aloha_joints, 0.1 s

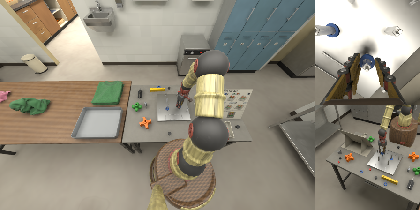R joints 29 15 39 95 1 30 -50, 478 -245 888, 0 1 -100, 34 -94 -1, 33. Torso joints 262. Base. Camera 42 162 1741, 51 -20 -84, -37 -93 0
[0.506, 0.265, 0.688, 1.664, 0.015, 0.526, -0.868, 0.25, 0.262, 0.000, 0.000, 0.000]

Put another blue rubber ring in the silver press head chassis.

[0.507, 0.308, 0.711, 1.645, 0.017, 0.475, -0.872, 0.18, 0.262, 0.000, 0.000, 0.000]
